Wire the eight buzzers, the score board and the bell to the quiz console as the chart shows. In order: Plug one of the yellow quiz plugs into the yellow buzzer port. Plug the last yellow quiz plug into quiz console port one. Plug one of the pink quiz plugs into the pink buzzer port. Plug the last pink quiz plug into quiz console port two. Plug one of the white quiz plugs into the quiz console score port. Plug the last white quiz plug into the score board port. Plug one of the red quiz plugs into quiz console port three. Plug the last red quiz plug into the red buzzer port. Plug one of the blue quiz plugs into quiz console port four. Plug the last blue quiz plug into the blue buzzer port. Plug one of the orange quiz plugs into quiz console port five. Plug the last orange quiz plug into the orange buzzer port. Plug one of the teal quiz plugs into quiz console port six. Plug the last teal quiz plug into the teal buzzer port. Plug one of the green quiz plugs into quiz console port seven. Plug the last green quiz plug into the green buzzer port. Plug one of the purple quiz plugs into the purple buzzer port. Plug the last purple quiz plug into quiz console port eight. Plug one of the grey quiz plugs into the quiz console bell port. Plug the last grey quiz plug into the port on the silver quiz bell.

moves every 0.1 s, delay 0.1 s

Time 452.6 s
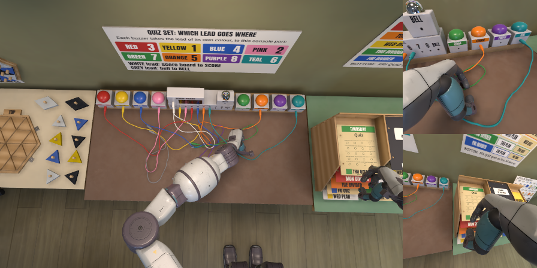C578 R648721247475596484549527583010t524537633i526580635m509554592e746673173 L565806300545589487506483402009t524463633i526421634m509445593e457715211

L533502496e518505513
L533501497i499498502e519506512
L534502498500501500500e520508512
L534501498i499497502e521507512
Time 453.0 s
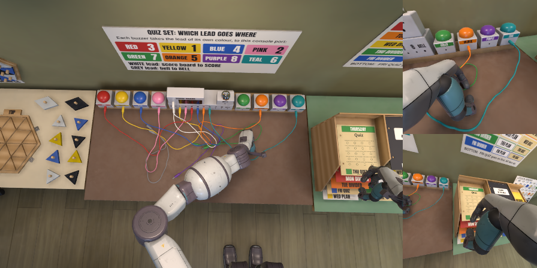C578 R648721247475596484549527583010t524537633i526580635m509554592e746673173 L578806299545589487506483402009t524463633i526421635m509445593e464717216

L534502499e522508512
L534502500i499497502e523507512
L534502502e524507513
L533502502i499497502e524507513
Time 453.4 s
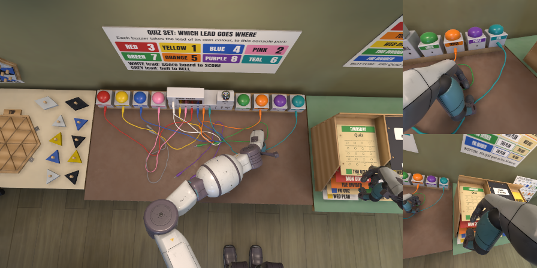C578 R648721247475596484549527583010t524537633i526580635m509554592e746673173 L591806300545589487506483402010t524463633i526421635m509445593e473719221

L535502502e526507512
L534502503e527506512
L535502503e528505511
L532502503e526505510
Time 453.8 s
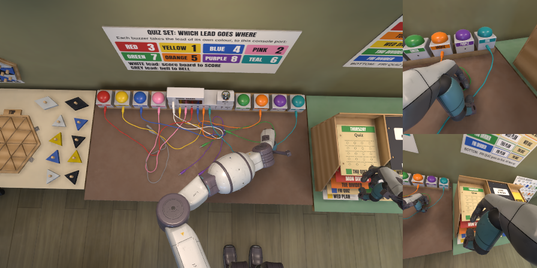C578 R648721247475596484549527583010t524537633i526580635m509554592e746673173 L604806301545589487505483402010t524464633i526420635m509445593e483721225

L524493502e517499508
L513484499e506493505
L499473493e490487501
L489465485i500502499e479483496
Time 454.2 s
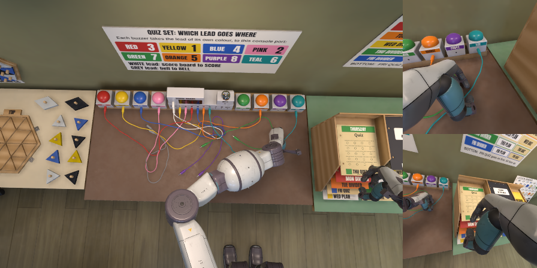C578 R648721248475595484549527583010t524537633i526580635m509554592e746673173 L608798300544589487506483402011t524464633i525418637m509445593e486719228

L480465476e469482491
L477463472e465480488
L475464469i500501499e464480486
L476466470e466481485
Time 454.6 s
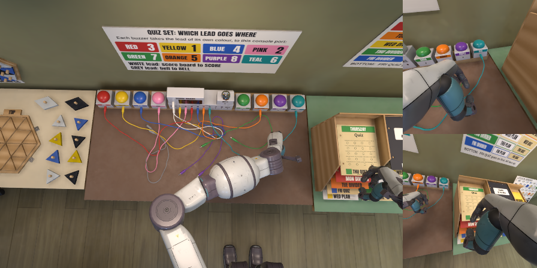C578 R648721247475596484549527583010t524537633i526580635m509554592e746673173 L600786290545589488506484402010t524464633i526420636m509445593e473712223

L480471476e473484487
L486480482e481488491
L493490490
hold
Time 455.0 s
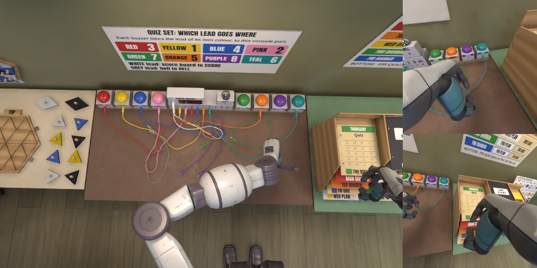C578 R648721247475596484549527583010t524537633i526580635m509554592e746673173 L593777282545589488506483402010t524464633i526420635m509445593e464707219

L500500500
hold
hold
B500501500
B499503500
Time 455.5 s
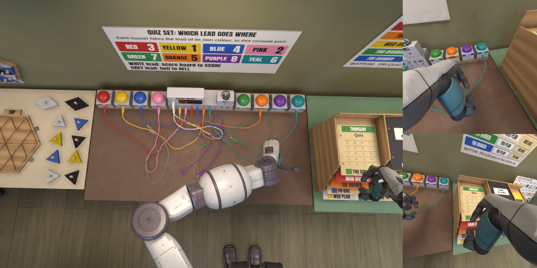C578 R648721247475596484549527583010t524537633i526580635m509554592e746673173 L593777282544589487505483402010t524464633i526420635m509445593e464707219

B498507500
B497511500
B496516500
L498499500 B495519500
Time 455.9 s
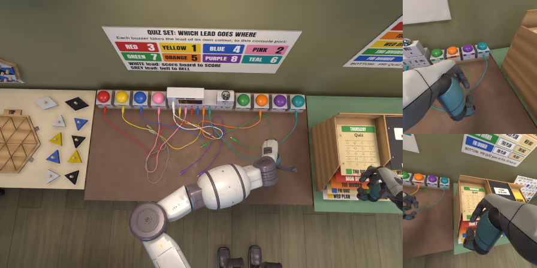C578 R645721247475595484549527583010t524537633i526580635m509554592e742673172 L591777281544589487505483402010t524464633i526420635m509445593e460707218

B495523500
B494526499
B493529499
B492531499
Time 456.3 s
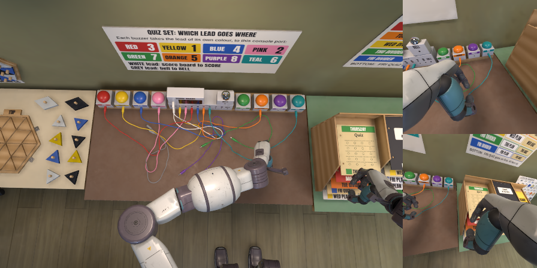C578 R634721244475595484549527583010t524537633i526580635m509554592e732673169 L580777279544589487505483402010t524464633i526420635m509445593e450707216

B492534500
B491537500
B491539500
B490540499
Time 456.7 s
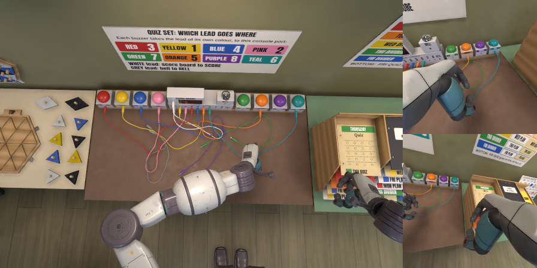C578 R620721241475596484549527583010t524537633i526580635m509554592e718673166 L565777276544589487505483402010t524464633i526420635m509445593e435707213

B490540499
B490541500
B490541500
B490542500
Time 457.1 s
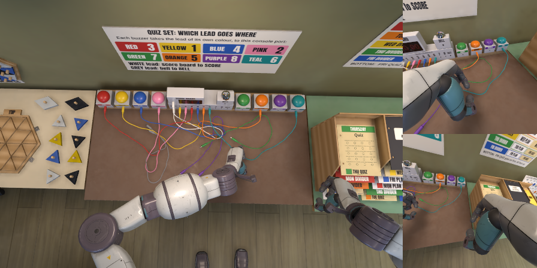C578 R603721237475596484549527583010t524537633i526580635m509554592e701673162 L548777272544589487505483402010t524464633i526420635m509445593e419707209

B490541499
B490540499
B490539499
B491537500
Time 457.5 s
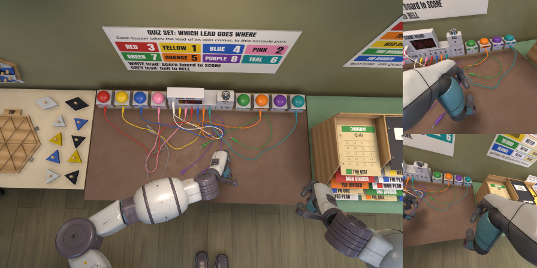C578 R587721233475596484549527583010t524537633i526580635m509554592e685673158 L532777268544589487505483402010t524464633i526420635m509445593e403707206

B492535500
B492533500
B492531499
B493527499
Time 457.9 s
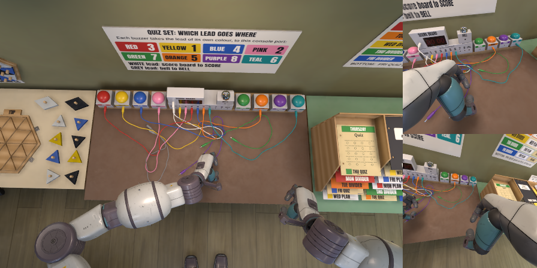C578 R575721231475596484549527583010t524537633i526580635m509554592e671673155 L520777266544589487505483402010t524464633i526420635m509445593e389707203

B494524500
B495521500
B496517500
B497513500
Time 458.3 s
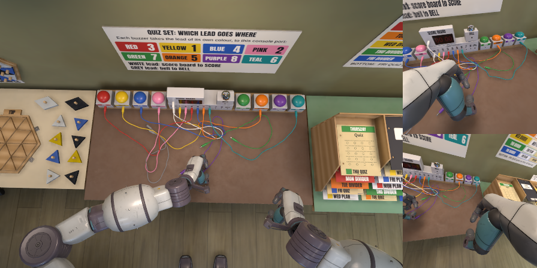C578 R565721228475596484550527583010t524537633i526580635m509554592e662673153 L511777263544589487505483402010t524464633i526420635m509445593e380707201

B498509500
B499505500
hold
hold
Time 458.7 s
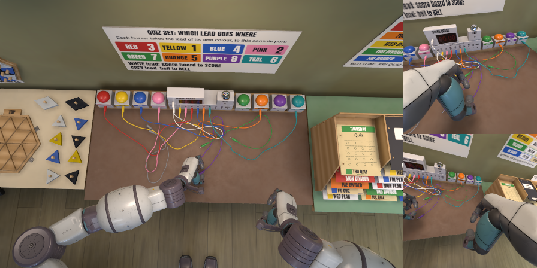C578 R562721228475596484550527583010t524537633i526580635m509554592e660673153 L507777263544589487505483402010t524464633i526420635m509445593e378707201

hold
hold
hold
R496507507501497500500 L496491498501499501500
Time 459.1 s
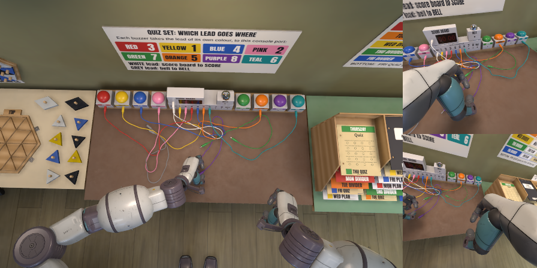C578 R562721228475596484549527583010t524537633i526580635m509554592e660673153 L508777263544589487505483402010t524464633i526420635m509445593e378707201

R492515515502494501500 L492482496501498503500
R487525525504490502500 L487470493502496504500
R483531531505488502500 L483463491503495505500e488477496
R481536535506486503500 L480457490503495506500e488473496
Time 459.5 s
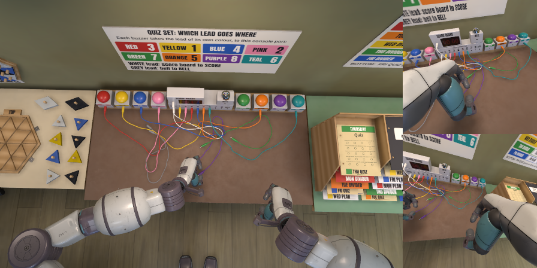C578 R557730237475596485538524589010t524537633i526580635m509554592e658677158 L503766260541591491510486401010t524464633i526420635m509445593e374702199

R480537536506486503500 L479455490503495507500e490470497
R481538537506486504500 L480457489502495508500e492471498
R480537537506485504500 L483459490502495507500
R481537538506485505500e490517517 L486468493501496506500
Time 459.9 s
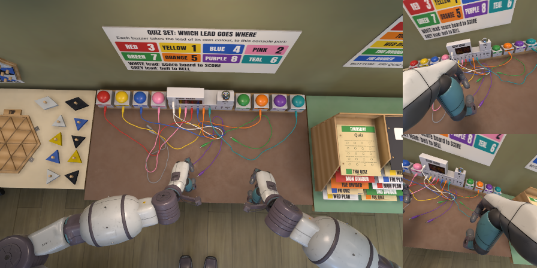C578 R549744251475596486518519596010t524537633i526580635m509554592e653683166 L494749257533595498519492402010t524464633i526420635m509445593e370690198

R481538537506485505500e488517518 L490478495501498504500
R481538537506485506500e486518519 L495489498
R480536538506485506500 L498496500500500501500
R480537538505484506500 L500501500
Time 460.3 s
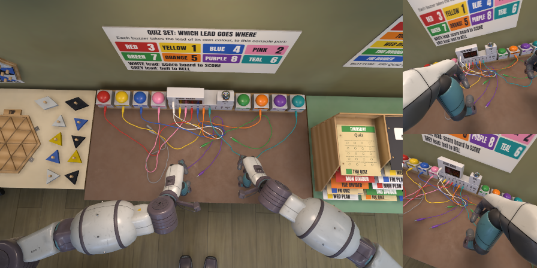C578 R542757264472595486499514599010t524537633i526580635m509554592e647690175 L491743255530596500521494402010t524464633i526420635m509445593e369687197

R480537538505484506500
R481537538505484507500
R481537538504484507500e474523524 L500500500
R481536538504484507500e469526526
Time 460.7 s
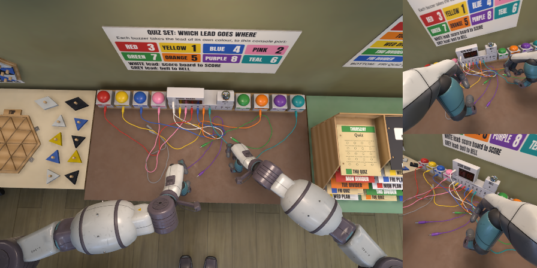C578 R533774281467593483472508596010t524537633i526580635m509554592e637700184 L491743255529596500521493402010t524464633i526420635m509445593e369687197

R480536538503484507500e465532525
R480536537503485507500e461538524
R481534535503487506500
R485527527502491505500
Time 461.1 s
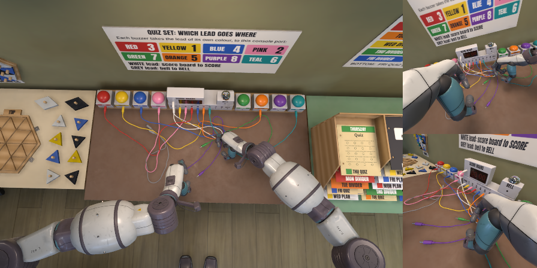C578 R525788296464591478452502588010t524537633i526580635m509554592e621713194 L491743256529596500521493402010t524464633i526420635m509445593e369687197

R490520518501495503500
R496510509
R498502503
hold
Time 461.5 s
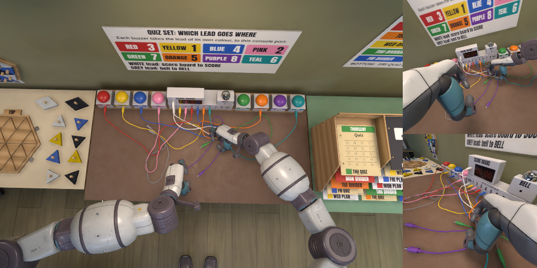C578 R522793300463590477448500585010t524537633i526580635m509554592e614719197 L491743255529596500521493402010t524464633i526420635m509445593e369687197

hold
R500501500
hold
R499501500
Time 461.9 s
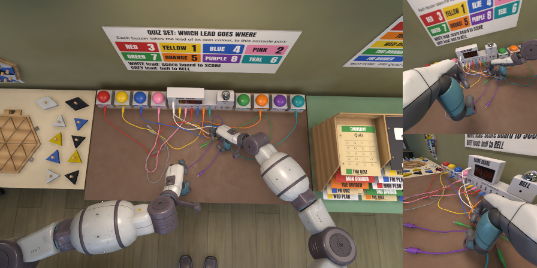C578 R522793300462590477448500586010t524537633i526580635m509554592e614719197 L491743255529596500521493402010t524464633i526420635m509445593e369687197

R492504501
R484509502
R476514503
R474516505e481505510
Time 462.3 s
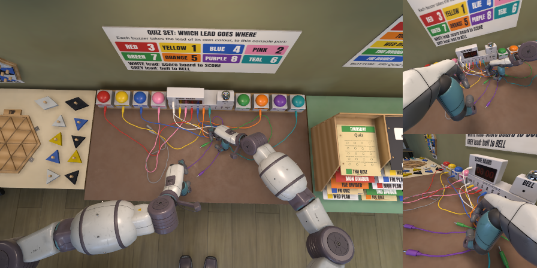C578 R517796301462590477448500585010t524537633i526580635m509554592e610722199 L491743255529596500521493402010t524464633i526420635m509445593e369687197

R475517504
R481516503
R489515501
R495514501
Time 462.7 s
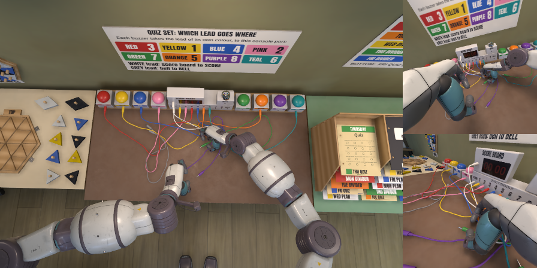C578 R509802302462590477448500585010t524537633i526580635m509554592e603724202 L491743256529596500521493402010t524464633i526420635m509445593e369687197

R499514500
R500512500
R500508500
hold
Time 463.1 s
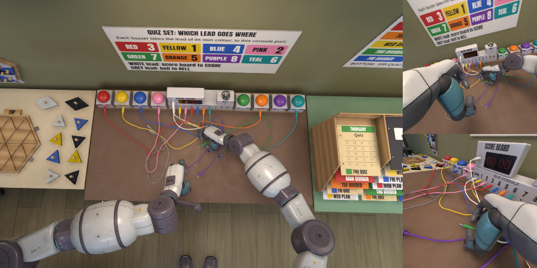C578 R508806302462590477448500586010t525537633i526580635m509554593e601727202 L492743255529596500521493402010t524464633i526420635m509445593e369687197

hold
Rt499500501
Rt499500500i500499500
R500505499t500503499i501496499m500500497
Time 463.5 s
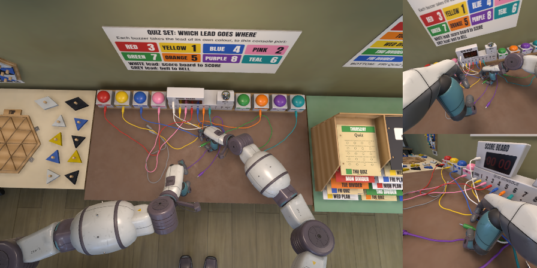C578 R508806302462590477448500586010t525537633i526580635m509554593e601727202 L491743255529596500521493402010t524464633i526420635m509445593e369687197

R500504500t500507498i501493498m500499496
R500503500500500500500t500508497i501492497
Rt500507498m500500496
Rt500505499i501495499m500500496
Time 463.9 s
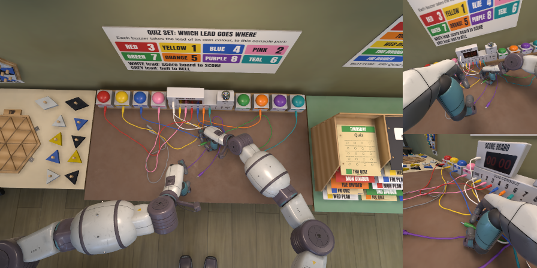C578 R508807303462590478448500586000t525543630i527573632m509554588e602727202 L491743255529596500521493402010t524464633i526420635m509445593e369687197

Rt500504500m500500496
Rt500505499i501496499m500500496
Rt500505499i501495499m500500496
Rt500506499i501494499m500500496
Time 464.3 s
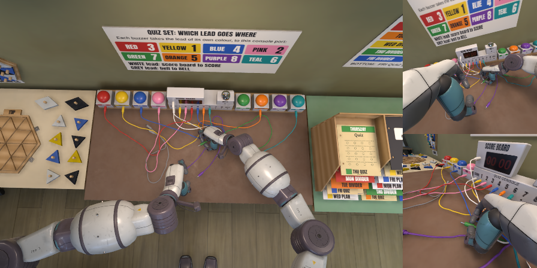C578 R508807302462590478448499586000t525545631i528572633m509554584e602727201 L491743255529596500521493402010t524464633i526420635m509445593e369687197

Rm500500496
Rt500506498i501493498m500501497
Rt500508497i501491496
Rt501512495i502488494m500501499
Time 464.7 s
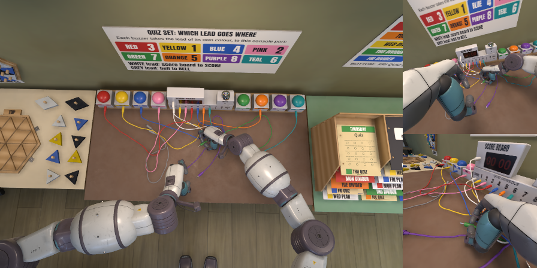C578 R508806303462590478448499586000t525546632i528571634m509555579e602727202 L491743255529596500521493402010t524464633i526420635m509445593e369687197

Rt501513495i502487494
Rt501513494
R500503499t501513494
Rt502514494i502486493
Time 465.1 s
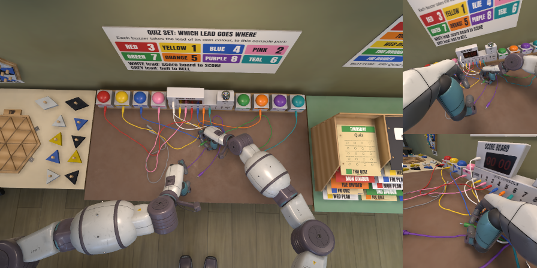C578 R508806303462590478448500586000t525546632i528571635m509556579e602727202 L491743255529596500521493402010t524464633i526420635m509445593e369687197

hold
hold
hold
hold
hold
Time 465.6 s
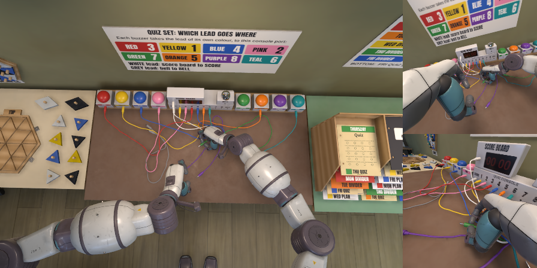C578 R508806302462590478448500586000t525546632i528571635m509556579e602727202 L491743255529596500521493402010t524464633i526420635m509445593e369687197

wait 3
R500500499
R500497499t501512494i501488493
R500493500t501511495i501488494
R500489500t501509496i501490495m500500499
R501483500t501505498i501494497e506487501
